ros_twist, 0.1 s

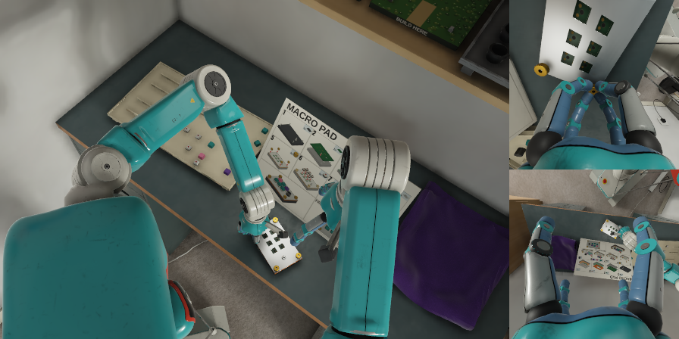R 418 35 559, 0 0 -100, -1 100 0, 126, tips 0 -73 123, 72 0 123, 0 72 123, -72 0 123. L 353 256 36, 0 1 -100, -6 -100 -1, 8, tips 0 11 122, 12 0 122, 0 -10 122, -9 0 122. Base. Camera 194 -184 1245, 15 46 -88, 97 -25 4

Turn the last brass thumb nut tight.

right_twist: {linear: {x: 0.000, y: 0.000, z: 0.000}, angular: {x: 0.00, y: 0.00, z: 0.00}}
right_gripper: {position: 0.126}
right_thumb: {thumb_x: 0.000, thumb_y: 0.000, thumb_z: 0.000}
right_index: {index_x: 0.000, index_y: 0.000, index_z: 0.000}
right_middle: {middle_x: 0.000, middle_y: 0.000, middle_z: 0.000}
right_ring: {ring_x: 0.000, ring_y: 0.000, ring_z: 0.000}
left_twist: {linear: {x: 0.000, y: 0.001, z: 0.010}, angular: {x: 0.00, y: 0.00, z: 0.00}}
left_gripper: {position: 0.000}
left_thumb: {thumb_x: 0.000, thumb_y: 0.096, thumb_z: 0.060}
left_index: {index_x: 0.130, index_y: 0.010, index_z: 0.090}
left_middle: {middle_x: -0.005, middle_y: -0.120, middle_z: 0.080}
left_ring: {ring_x: -0.115, ring_y: 0.010, ring_z: 0.075}
cmd_vel: {linear: {x: 0.000, y: 0.000}, angular: {z: 0.00}}
